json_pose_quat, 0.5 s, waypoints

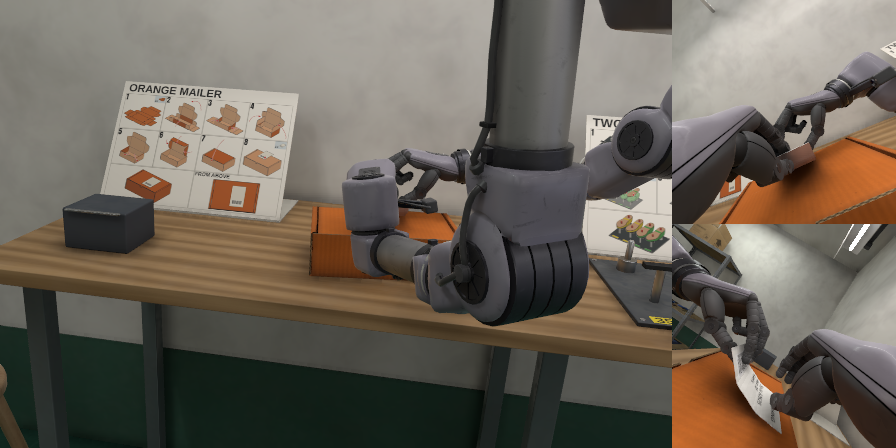R 583 59 115, 15 66 -74, 26 69 67, 21, tips 15 28 124, 22 65 125, 5 65 125, -11 40 66, -27 38 60. L 520 89 119, 60 -41 -69, -69 17 -70, 0, tips 15 -41 123, 21 -52 125, 5 -54 124, -12 -43 56, -28 -40 51. Base. Camera -353 507 371, 90 -34 -29, -33 -94 6
{"right": {"position": [0.583, 0.059, 0.115], "rotation": [0.022, 0.149, 0.920, 0.361], "gripper": 0.021, "thumb": [0.015, 0.028, 0.124], "index": [0.022, 0.065, 0.125], "middle": [0.005, 0.065, 0.125], "ring": [-0.011, 0.040, 0.066], "little": [-0.027, 0.038, 0.060]}, "left": {"position": [0.520, 0.089, 0.119], "rotation": [0.138, -0.526, 0.753, -0.371], "gripper": 0.000, "thumb": [0.015, -0.041, 0.123], "index": [0.021, -0.052, 0.125], "middle": [0.005, -0.054, 0.124], "ring": [-0.012, -0.043, 0.056], "little": [-0.028, -0.040, 0.051]}, "base": [0.000, 0.000, 0.000]}

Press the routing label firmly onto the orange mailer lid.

{"right": {"position": [0.578, 0.069, 0.091], "rotation": [0.022, 0.150, 0.920, 0.360], "thumb": [0.015, 0.028, 0.125], "index": [0.022, 0.065, 0.126], "middle": [0.005, 0.064, 0.125], "ring": [-0.011, 0.040, 0.067], "little": [-0.027, 0.037, 0.060]}, "left": {"position": [0.515, 0.091, 0.106], "rotation": [0.138, -0.526, 0.753, -0.369], "thumb": [0.016, -0.049, 0.120], "index": [0.020, -0.046, 0.122], "middle": [0.005, -0.051, 0.123], "little": [-0.027, -0.039, 0.051]}}
